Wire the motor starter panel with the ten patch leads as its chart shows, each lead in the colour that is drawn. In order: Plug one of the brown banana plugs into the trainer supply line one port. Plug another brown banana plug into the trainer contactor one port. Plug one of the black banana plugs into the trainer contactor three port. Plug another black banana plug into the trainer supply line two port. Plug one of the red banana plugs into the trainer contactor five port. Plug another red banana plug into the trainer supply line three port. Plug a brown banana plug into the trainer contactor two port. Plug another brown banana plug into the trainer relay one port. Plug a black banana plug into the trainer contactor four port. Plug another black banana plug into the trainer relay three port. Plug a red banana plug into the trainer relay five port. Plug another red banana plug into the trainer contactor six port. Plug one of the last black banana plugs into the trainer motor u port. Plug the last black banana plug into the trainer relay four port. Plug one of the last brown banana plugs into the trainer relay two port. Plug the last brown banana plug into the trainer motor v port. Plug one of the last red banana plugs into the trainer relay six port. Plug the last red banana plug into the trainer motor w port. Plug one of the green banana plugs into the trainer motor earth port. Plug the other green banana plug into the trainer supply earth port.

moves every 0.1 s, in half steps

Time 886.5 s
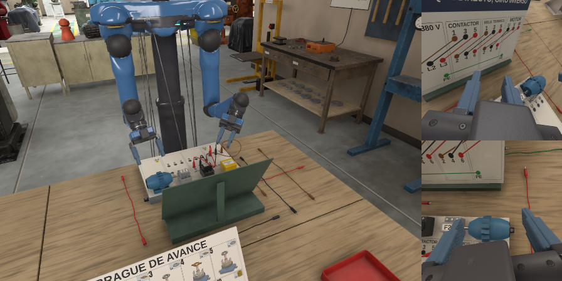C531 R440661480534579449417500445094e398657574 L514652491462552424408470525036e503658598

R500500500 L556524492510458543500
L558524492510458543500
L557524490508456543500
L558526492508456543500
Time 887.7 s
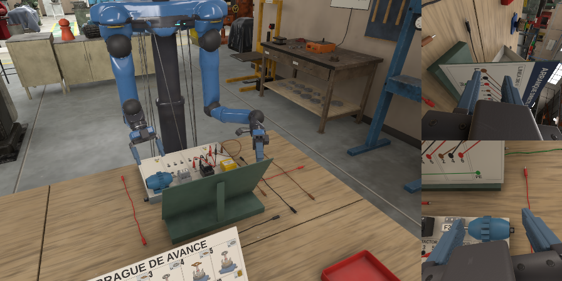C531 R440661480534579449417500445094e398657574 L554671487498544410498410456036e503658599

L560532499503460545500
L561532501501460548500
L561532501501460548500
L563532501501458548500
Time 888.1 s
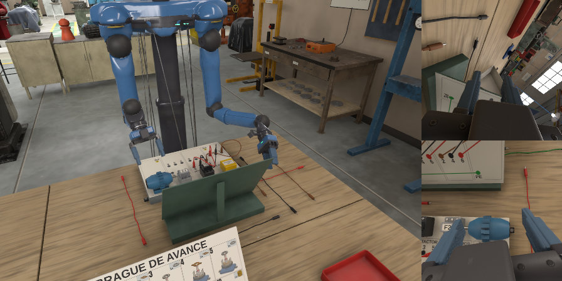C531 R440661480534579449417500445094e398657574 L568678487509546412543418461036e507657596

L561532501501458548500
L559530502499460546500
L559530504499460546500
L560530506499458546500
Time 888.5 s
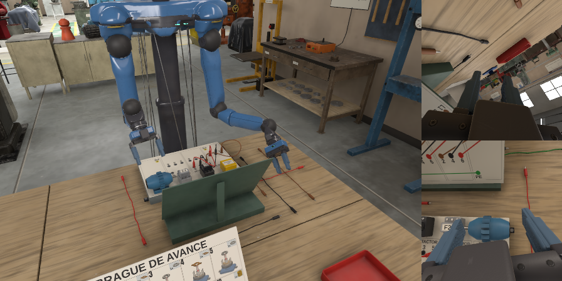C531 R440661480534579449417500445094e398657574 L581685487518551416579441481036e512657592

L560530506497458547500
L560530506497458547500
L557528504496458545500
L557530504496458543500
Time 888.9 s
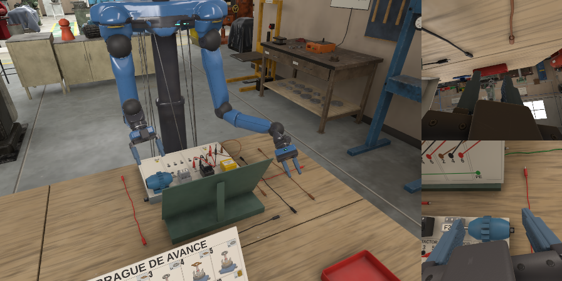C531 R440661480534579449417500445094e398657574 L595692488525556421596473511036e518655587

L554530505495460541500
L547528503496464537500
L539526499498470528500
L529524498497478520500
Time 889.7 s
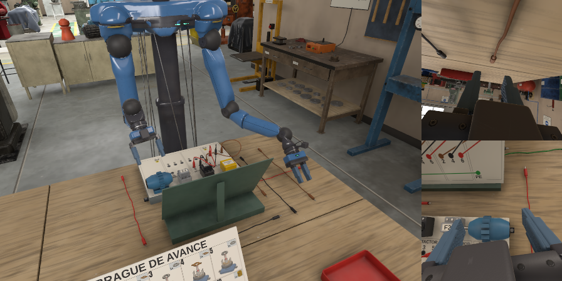C531 R440661480534579449417500445094e398657574 L606700488530561427592500538036e527652581

hold
hold
R502500499
L502500499
hold
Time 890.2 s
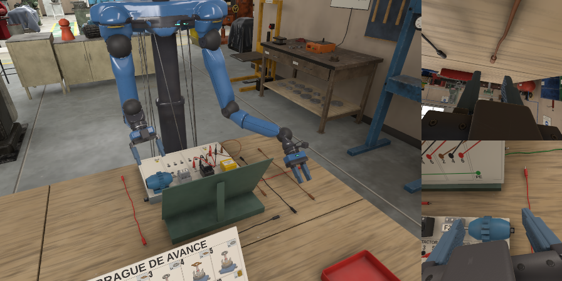C531 R440661480534579449417500445094e398657574 L606700488530561427592500538036e527652581

R500500500
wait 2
L502506491
L507514481
L513524471
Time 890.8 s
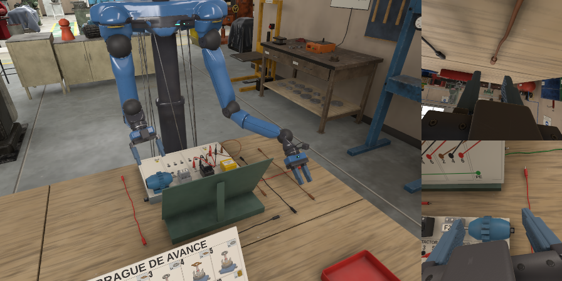C531 R440661480534579449417500445094e398657574 L607701486530561427592500538036e529651579

L517532464
L517530464502500499500
L513524467
L510518476
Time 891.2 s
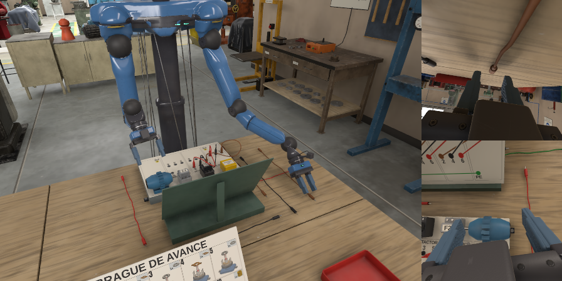C531 R440661480534579449417500445094e398657574 L610708478530562427592500538036e536645571

L506512486
L501508496
L500504500
L500504500
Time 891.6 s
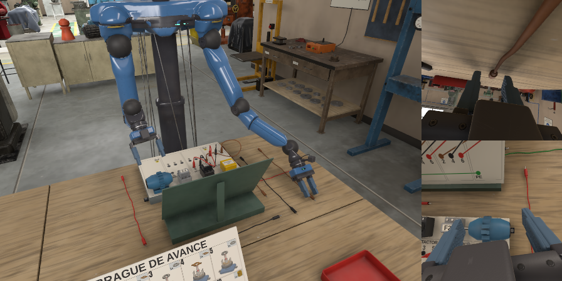C531 R440661480534579449417500445094e398657574 L611710476530562428592500538036e538643568

L500504500
hold
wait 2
L500500500500500500464
hold
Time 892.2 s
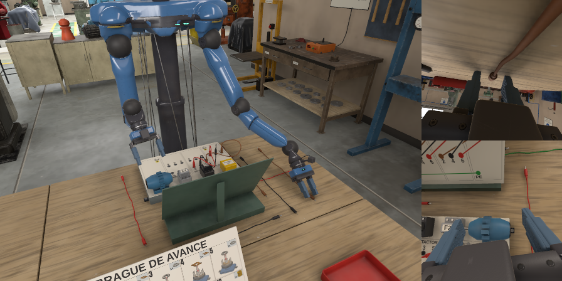C531 R440661480534579449417500445094e398657574 L611711476530562428592500538036e539643568

hold
L500498500
hold
hold
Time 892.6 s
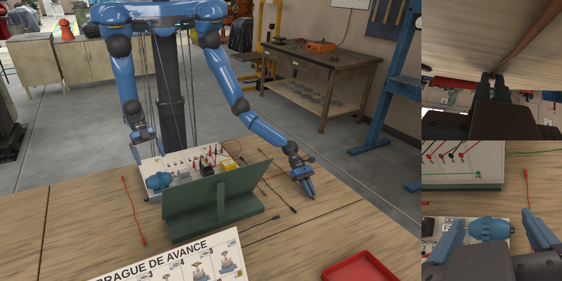C531 R440661480534579449417500445094e398657574 L611711476530562428592500538011e539643568

hold
hold
L498490501
L497474503
L486462510500502500500
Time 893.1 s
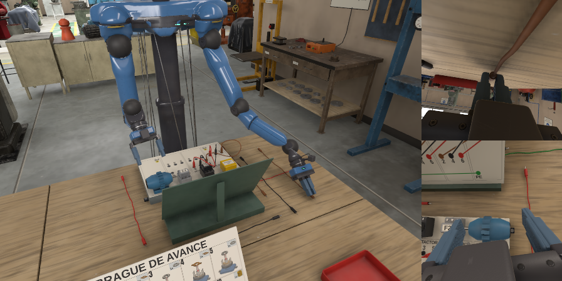C531 R440661480534579449417500445094e398657574 L611708476530562428592500538010e537644569

L471456517498508501500
L447462524499514502500
L419470530501522502500
L398474529498530501500
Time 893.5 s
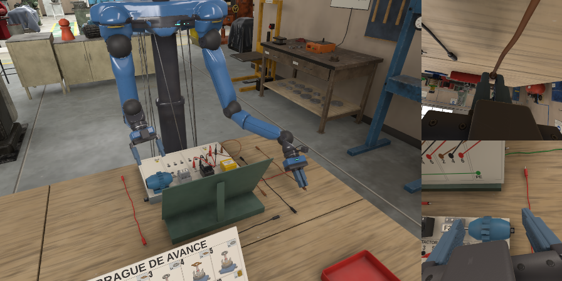C531 R440661480534579449417500445094e398657574 L599700481522562425596500529010e527651578

L384468523495536497500
L381456512494538495500
L384446502493538496500
L388436493488538495500
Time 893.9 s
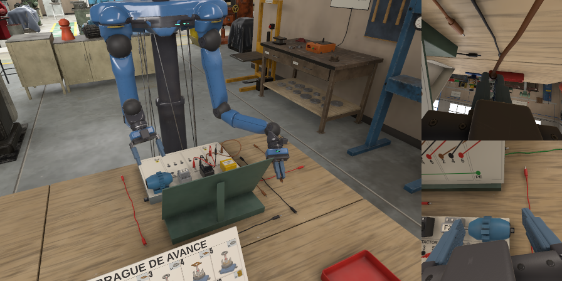C531 R440661480534579449417500445094e398657574 L574691485503559419600498502010e515656588

L392430486488538493500
L397426484487538491500
L399422481485536492500
L399418481483536492500
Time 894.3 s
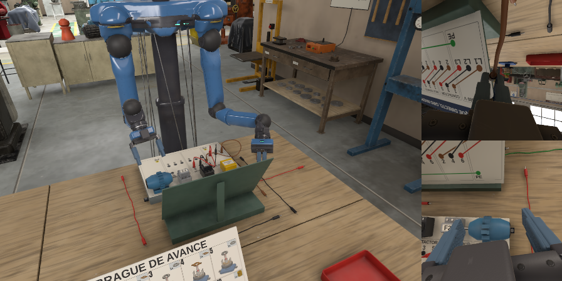C531 R440661480534579449417500445094e398657574 L551674482484552416597490476010e509657592

L399418481483536492500
L401418483483534492500
L402416485483534490500
L401416487483534490500
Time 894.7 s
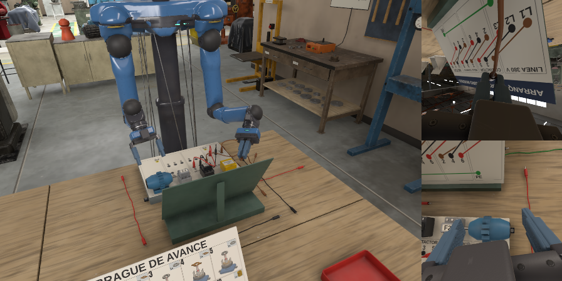C531 R440661480534579449417500445094e398657574 L529656479466543416586479454010e508657591

L402418491483534490500
L400418493481534491500
L399418498481534491500
L400418500481534491500
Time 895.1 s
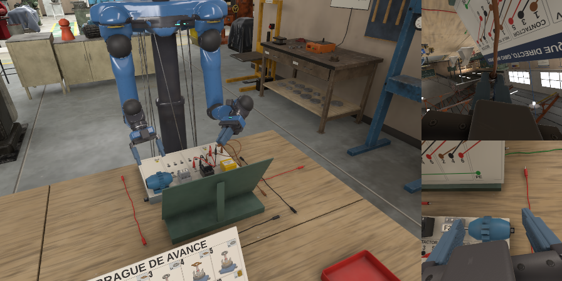C531 R440661480534579449417500445094e398657574 L507638477449536422571466438011e508656587

L399418502481536491500
L399418504480538489500
L400420508478538488500
L400420508476538488500
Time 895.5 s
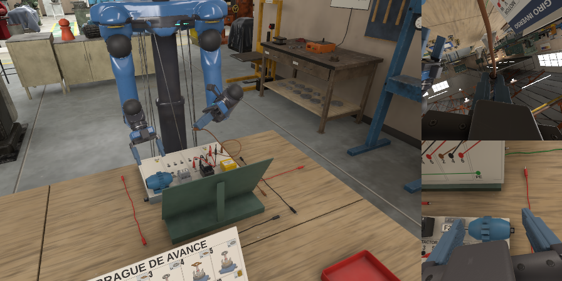C531 R440661480534579449417500445094e398657574 L484621479431530434548450428011e508654577

L402420508476538488500
L404416505475540486500
L407414502475540484500
L412414496472540483500
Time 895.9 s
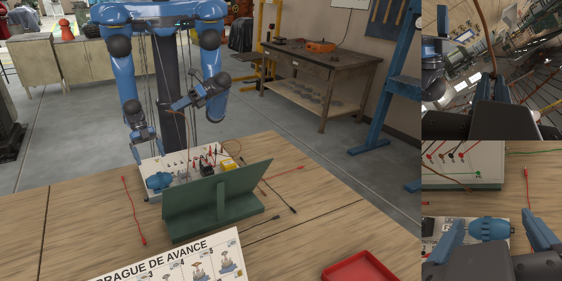C531 R440661480534579449417500445094e398657574 L463602480417527451520433429011e506647560

L416412491472540483500
L425408486472538483500
L435406483472536483500
L447410482475530484500
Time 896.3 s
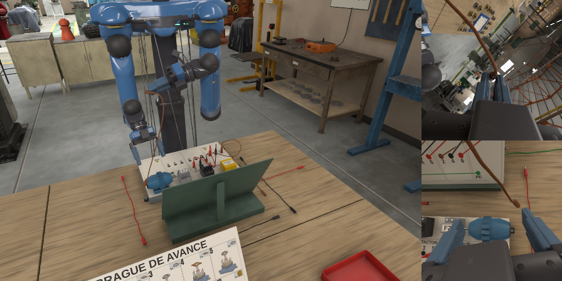C531 R440661480534579449417500445094e398657574 L446582477409531471490418444011e500631537

L460420483478524488500
L471432486483520490500
L480446489488514493500
L490466493492508494500
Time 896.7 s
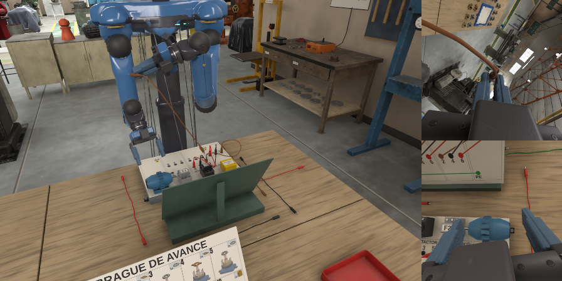C531 R440661480534579449417500445094e398657574 L438567474408535481475413458011e496616525

L497486497
L500496500498500501500
hold
hold
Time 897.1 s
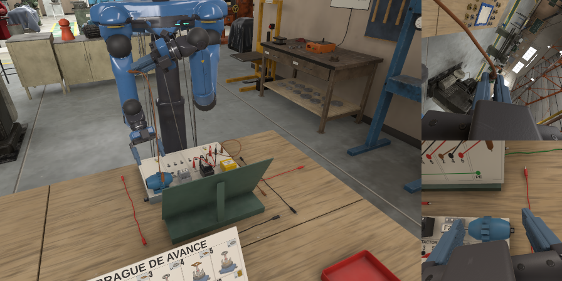C531 R440661480534579449417500445094e398657574 L438565473408535482474412460011e495614524

hold
hold
B499499502
B495497510
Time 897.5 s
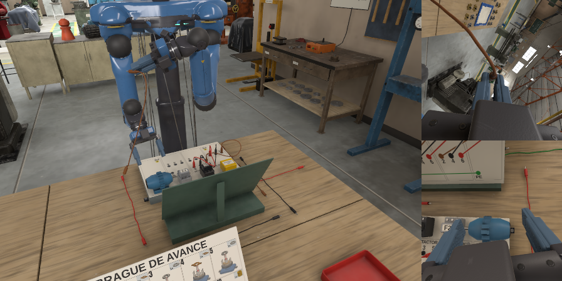C531 R440661480534579449417500444094e398657574 L438565473408535482474412460011e495614524

B489492522
B482487535
B477483547
B472479557
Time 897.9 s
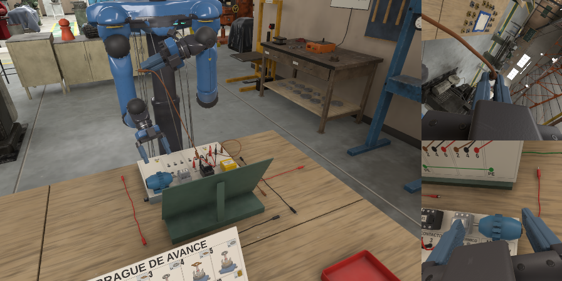C531 R447661485539579453423500436094e395657575 L446566478411535472478412457011e497614535

B469476564
B466474570
B466473573
R499500498 B465472573
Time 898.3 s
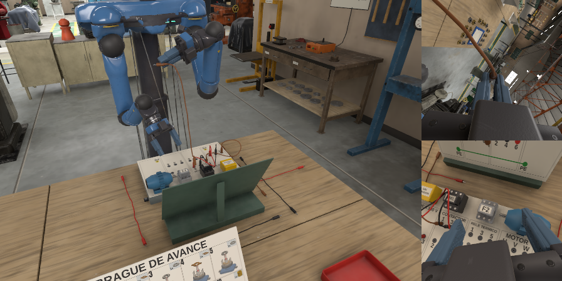C531 R459661501548579462438500421094e389657577 L459565494419535454488412454011e497614560

B466474570
B469476566
B472478559
B476482550
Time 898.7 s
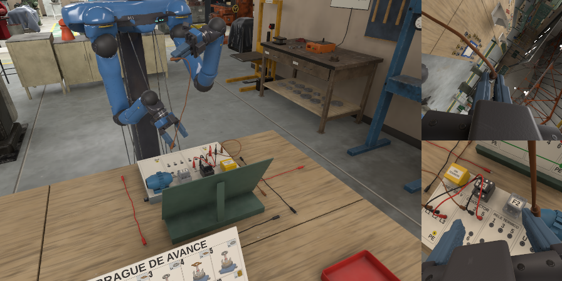C531 R466661517555579472456500410094e383657577 L468565511430535438497412453011e492614583

B481486539
B487490527
B493495514
hold
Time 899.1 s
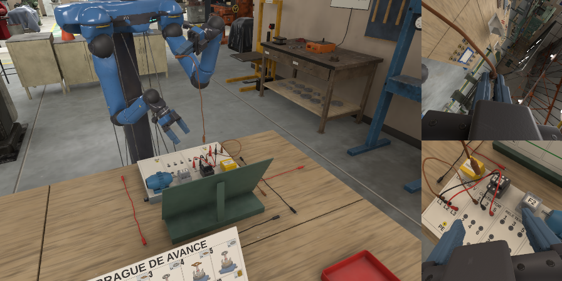C531 R468661524558579477464500407094e381657577 L470565518436535432501412453011e489614592

hold
hold
hold
L496498501
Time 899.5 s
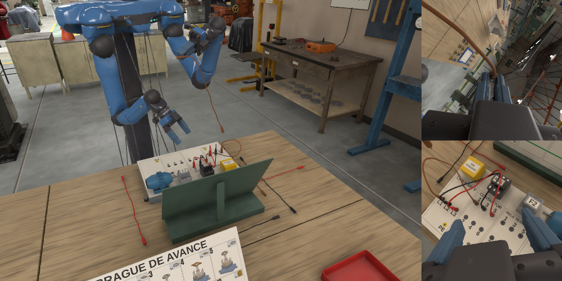C531 R470661524557579478464500407094e381657577 L472566518435535432502412452011e489614592

hold
hold
hold
hold
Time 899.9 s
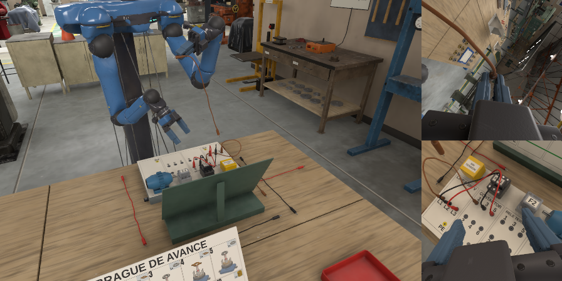C531 R469661524557579477464500407094e381657577 L471565518435535432501412452010e489614592

hold
hold
hold
hold
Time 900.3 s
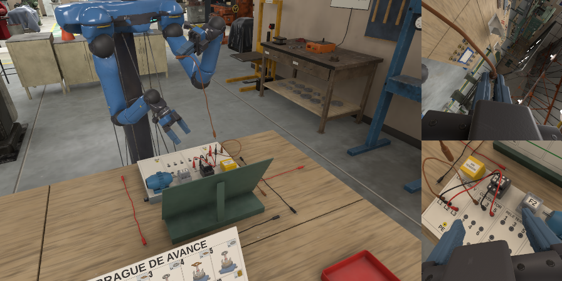C531 R469661524557579477464500407094e381657577 L471565518435535432502412452010e489614592

hold
hold
hold
hold
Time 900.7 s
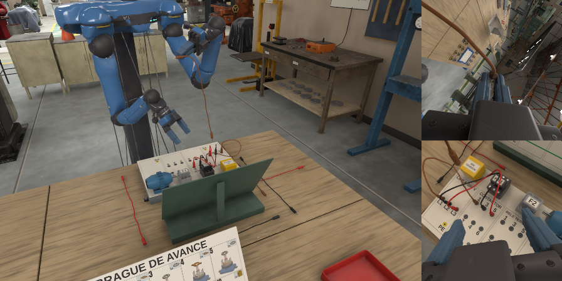C531 R469661524557579477464500407094e381657577 L471565518435535432502412452010e489614592

hold
hold
hold
hold
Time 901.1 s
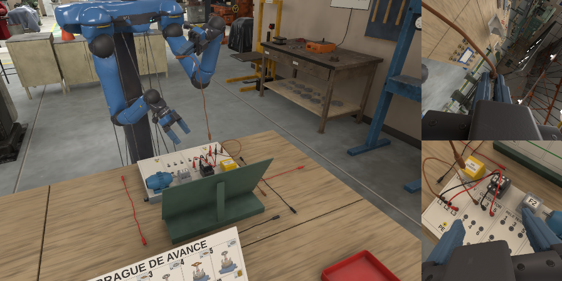C531 R469661524557579477464500407094e381657577 L471565518435535432501412452010e489614592

hold
hold
hold
hold
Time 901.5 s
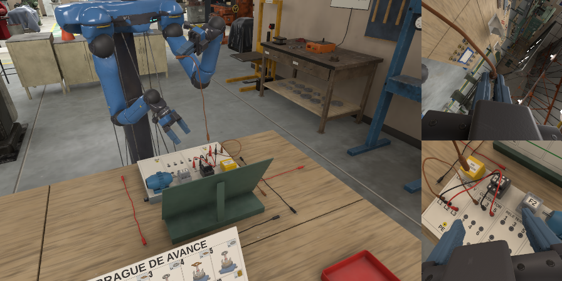C531 R469661524557579477464500407094e381657577 L471565518435535432502412452010e489614592

hold
hold
hold
hold
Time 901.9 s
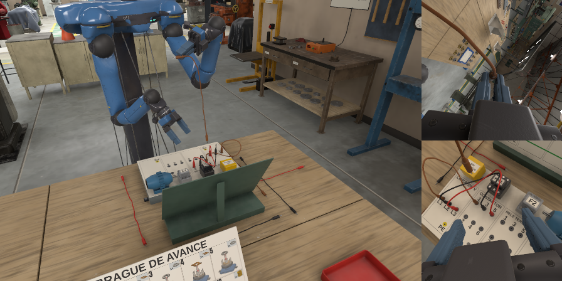C531 R469661524557579477464500407094e381657577 L471565518435535432502412452010e489614592

hold
hold
hold
hold
